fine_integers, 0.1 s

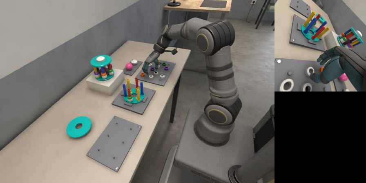R 421 -174 56, 0 0 -100, 65 76 0, 35, tips 13 15 104, 18 63 105, 4 63 105. Base. Camera 163 454 545, 36 -63 -68, -90 -44 -7
42100,-17382,5643,10890,29464,40,3520,1323,1546,10395,1797,6316,10517,355,6335,10519,0,0,0

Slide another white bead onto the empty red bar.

42086,-17496,5381,10902,29429,-38,3527,1334,1521,10396,1793,6299,10518,359,6322,10517,10,-1,-2
